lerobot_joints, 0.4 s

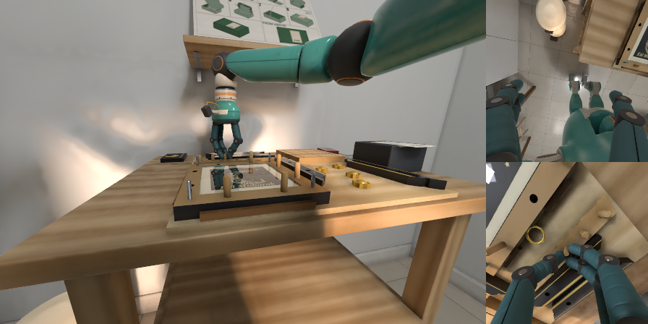R joints 109 48 -63 65 85 -97 6, 644 -167 842, 0 0 -100, 82 57 0, 2, tips 0 -11 145, 12 10 147, -12 6 146. L joints 149 83 -76 120 -50 104 -15, 359 192 1070, 0 0 -100, 0 -100 0, 126, tips 0 75 145, 12 -74 147, -12 -74 147. Torso joints 352. Base. Camera 178 -35 925, 91 -36 -22, -37 -93 0
{"right_j1.pos": 109.0, "right_j2.pos": 47.8, "right_j3.pos": -62.9, "right_j4.pos": 64.9, "right_j5.pos": 84.9, "right_j6.pos": -96.9, "right_j7.pos": 5.6, "right_grip.pos": 1, "right_thumb_x.pos": 0.0, "right_thumb_y.pos": -10.7, "right_thumb_z.pos": 145.3, "right_index_x.pos": 11.5, "right_index_y.pos": 10.3, "right_index_z.pos": 147.4, "right_middle_x.pos": -11.5, "right_middle_y.pos": 5.9, "right_middle_z.pos": 146.2, "left_j1.pos": 149.2, "left_j2.pos": 83.2, "left_j3.pos": -76.0, "left_j4.pos": 120.0, "left_j5.pos": -50.0, "left_j6.pos": 103.6, "left_j7.pos": -15.3, "left_grip.pos": 100, "left_thumb_x.pos": 0.0, "left_thumb_y.pos": 75.1, "left_thumb_z.pos": 145.4, "left_index_x.pos": 11.5, "left_index_y.pos": -74.0, "left_index_z.pos": 146.6, "left_middle_x.pos": -11.5, "left_middle_y.pos": -74.0, "left_middle_z.pos": 146.6, "t1.pos": 352.4, "forward.pos": 0.0, "left.pos": 0.0, "turn_left.pos": 0.0}

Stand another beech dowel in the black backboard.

{"right_j1.pos": 111.1, "right_j2.pos": 48.4, "right_j3.pos": -61.8, "right_j4.pos": 65.7, "right_j5.pos": 85.8, "right_j6.pos": -99.7, "right_j7.pos": 6.4, "right_grip.pos": 0, "right_thumb_x.pos": 0.0, "right_thumb_y.pos": -6.5, "right_thumb_z.pos": 144.5, "right_index_x.pos": 11.5, "right_index_y.pos": 6.0, "right_index_z.pos": 145.9, "right_middle_x.pos": -11.5, "right_middle_y.pos": 6.4, "right_middle_z.pos": 145.7, "left_j1.pos": 149.2, "left_j2.pos": 83.2, "left_j3.pos": -76.0, "left_j4.pos": 120.0, "left_j5.pos": -49.9, "left_j6.pos": 103.5, "left_j7.pos": -15.3, "left_grip.pos": 100, "left_thumb_x.pos": 0.0, "left_thumb_y.pos": 75.1, "left_thumb_z.pos": 145.4, "left_index_x.pos": 11.5, "left_index_y.pos": -74.0, "left_index_z.pos": 146.6, "left_middle_x.pos": -11.5, "left_middle_y.pos": -74.0, "left_middle_z.pos": 146.6, "t1.pos": 352.4, "forward.pos": 0.0, "left.pos": 0.0, "turn_left.pos": 0.0}
